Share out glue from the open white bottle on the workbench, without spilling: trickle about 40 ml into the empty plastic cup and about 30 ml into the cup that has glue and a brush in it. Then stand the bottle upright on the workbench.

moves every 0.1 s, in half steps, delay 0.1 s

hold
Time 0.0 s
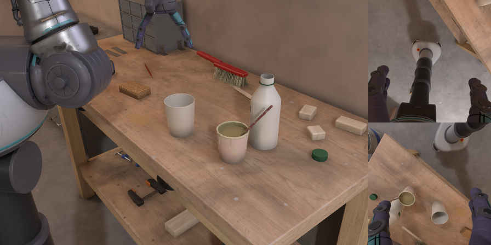C531 R487557418500600500401500515083t500450596i508549597m492549597e439499393 L427557445500600500599500485083t500550596i508451597m492451597e372517437

Rt500498499i500502499m500502499
Rt500491495i500509495m500509495
Rt500483489i500517489m500517489
Rt500480485i500521485m500521485
Rt500484486i500517486m500517486
hold
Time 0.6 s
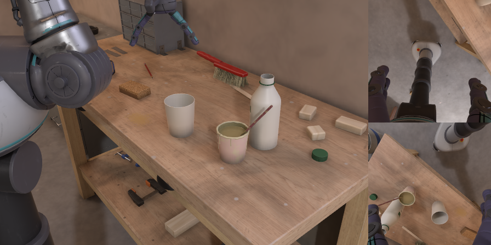C531 R487557418500600500401500515083t500436588i508563589m492563589e439499393 L427557445500600500599500485083t500550596i508451597m492451597e372517437

hold
hold
R501500501i500503497m500503497
R507500507504506496500t500503503i500496503m500496503
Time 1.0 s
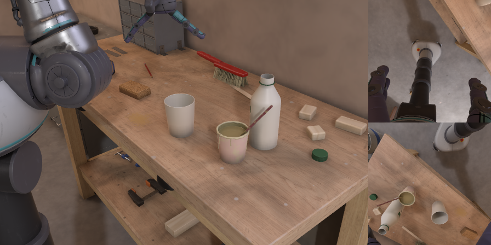C531 R487557418500600500401500515083t500427579i508568584m492568584e439499393 L427557445500600500599500485083t500550596i508451597m492451597e372517437

R515502516509514492500t500507506i500495504m500495504
R523504525513518488500t500510509
R529508533516522485500t500511508i500495503m500495503
R533512537518524484500t500508506
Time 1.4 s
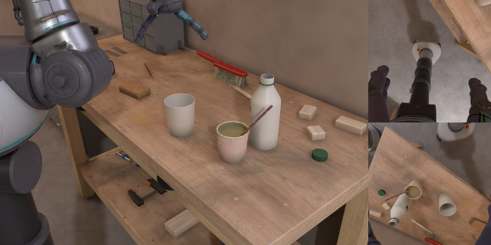C531 R492559424509599509404506528083t500436587i508563588m492563588e440500396 L427557445500600500599500485083t500550596i508451597m492451597e372517437

R534516539518524484500t500502502i500497502m500497502
R537520539518524484500t500500501
R539524541519524486500t500508505i500492505m500492505
R540528542519524486500t500501500i500499501m500499501
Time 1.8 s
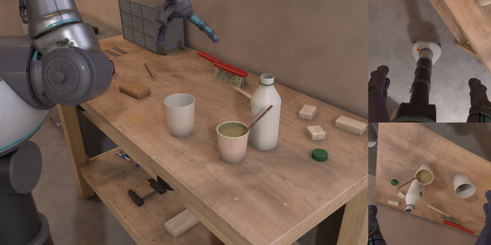C531 R500563433523595519412512547083t500440590i508560590m492560590e443502403 L427557445500600500599500485083t500550596i508451597m492451597e372517437

R540530542518524484500t500504502i500498501m500498501
R540534542518524484500t500498499
R540536542518524484500e533516532
R541538541518524484500
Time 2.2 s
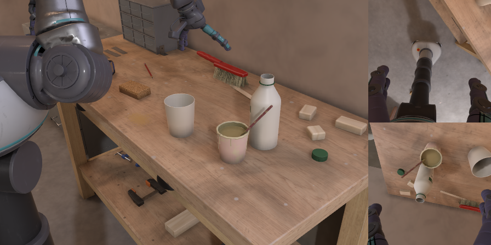C531 R509570442538588526424514564083t500441591i508558591m492558591e449505411 L427557445500600500599500485083t500550596i508451597m492451597e372517437

R541540541518522484500
R540540539516522485500
R539542538516524485500
R539544538518524484500
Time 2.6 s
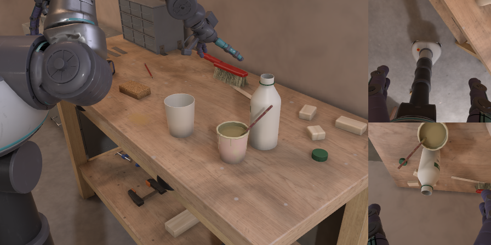C531 R518578450551581529437513576083t500441591i508558591m492558591e455509416 L427557445500600500599500485083t500550596i508451597m492451597e372517437

R539546535518524484500
R538546531518524484500
R535546528518524484500
R531544526519522486500
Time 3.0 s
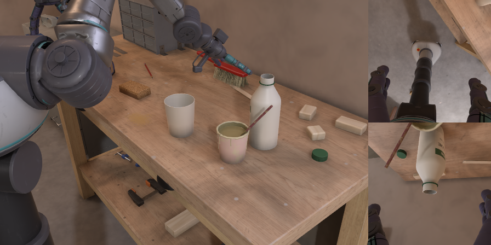C531 R527590458567568528456507589083t500441591i508558591m492558591e470519423 L427557445500600500599500485083t500550596i508451597m492451597e372517437

R528542523516522485500e522556528
R527540519513518488500e510556529
R522538516510514491500
R519534510506508495500
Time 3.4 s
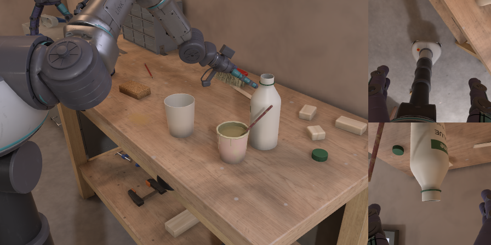C531 R533599463577559524469501595083t500441591i508558591m492558591e474531429 L427557445500600500599500485083t500550596i508451597m492451597e372517437

R517532507
R510520505
hold
hold
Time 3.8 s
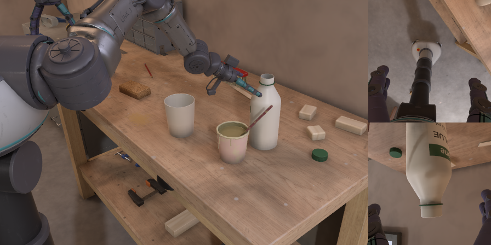C531 R536604464578558524470500595083t500441591i508558591m492558591e476536430 L427557445500600500599500485083t500550596i508451597m492451597e372517437

hold
hold
R511518504t500503502i500499501m500499501
R522540507t500506504i500496503m500496503
R528548507
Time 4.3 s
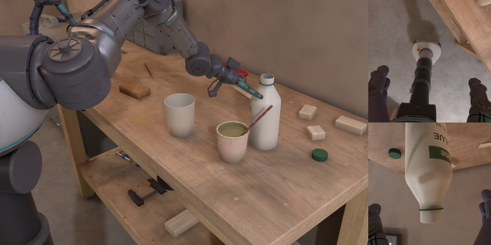C531 R538608464578558524470501595083t500443592i508557592m492557592e478541430 L427557445500600500599500485083t500550596i508451597m492451597e372517437

R529548509t500504502i500495503m500495503
R528542507t500506503i500496502m500496502
R524534506t500501500i500498501m500498501
R519526507
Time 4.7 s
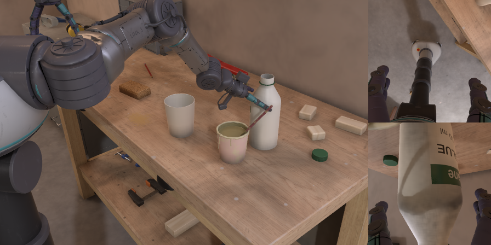C531 R544617466578558524470501595083t500449595i508552595m492552595e482552430 L427557445500600500599500485083t500550596i508451597m492451597e372517437

R517518507
R510508502
hold
hold
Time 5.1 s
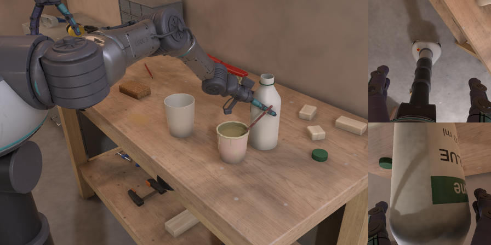C531 R546620467578558524470500595083t500447594i508552595m492552595e484556429 L427557445500600500599500485083t500550596i508451597m492451597e372517437

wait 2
Rt500503502i500497502m500497502
Rt500504502i500496502m500496502
Rt500505502i500495502m500495502
Rt500504501i500495501m500495501
Rt500503500i500495500m500495500
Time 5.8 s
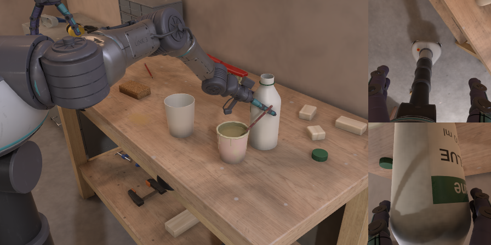C531 R546620467578558524470500595082t500453597i508546597m492546597e484556429 L427557445500600500599500485083t500550596i508451597m492451597e372517437

Rt500503500i500495500m500495500
Rt500504500i500496500m500496500
Ri500495500m500496500
Rt500503500i500500499m500495500
Ri500499500m500499500
Rt500517502i500486502m500487502
Rt500536498i500470501m500472501
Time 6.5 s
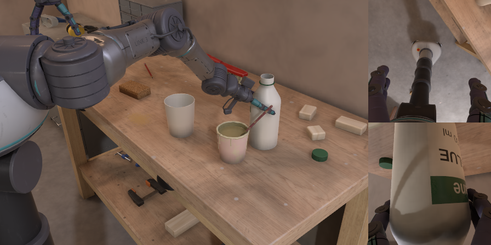C531 R546620467578558524470500595075t500457596i508544596m492543596e484556429 L427557445500600500599500485083t500550596i508451597m492451597e372517437

Rt500548490i500459496m500460496
Rt500546489m500460495
Rt500546487i500459494m500460494
hold
hold
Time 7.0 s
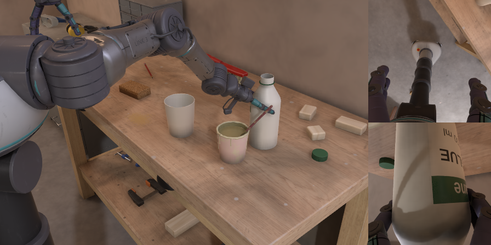C531 R546620467578558524470500595069t500461597i508541597m492541597e484556429 L427557445500600500599500485083t500550596i508451597m492451597e372517437

hold
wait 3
R499498501
hold
hold
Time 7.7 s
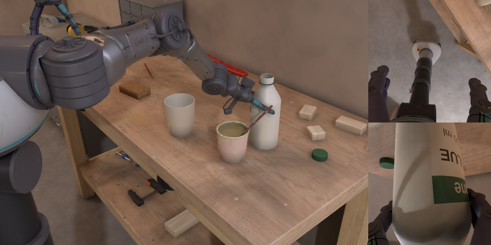C531 R546620467578558524470501595069t500461597i508541597m492541597e484556429 L427557445500600500599500485083t500550596i508451597m492451597e372517437

hold
R499488501
R499476501
R498468504
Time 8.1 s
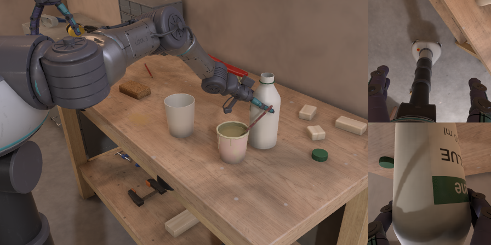C531 R546618467577559524470501595069t500461597i508541597m492541597e484555429 L427557445500600500599500485083t500550596i508451597m492451597e372517437

R497468505
R498478504
hold
hold
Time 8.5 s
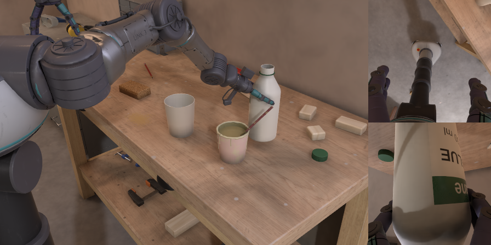C531 R546614468578558524470501595069t500461597i508541597m492541597e484551429 L427557445500600500599500485083t500550596i508451597m492451597e372517437

hold
hold
R497490505493492495500
R496480511485484492500
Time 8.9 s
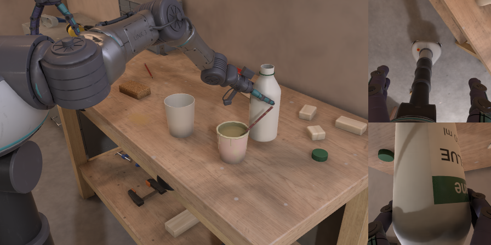C531 R546613469578558525468503595069t500461597i508541597m492541597e484550429 L427557445500600500599500485083t500550596i508451597m492451597e372517437

R495476515479478492500
R492478518479476492500
R492478521479476489500
R491480524478476487500
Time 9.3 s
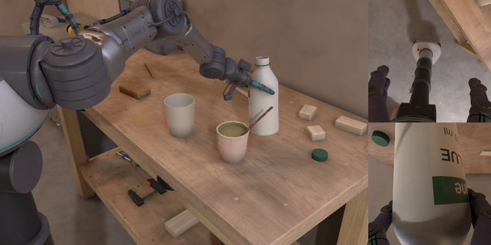C531 R545609472577557528455518587069t500461597i508541597m492541597e483549429 L427557445500600500599500485083t500550596i508451597m492451597e372517437

R489480523478476487500
R487480525480476486500
R483480526481476485500
R481482524481476485500
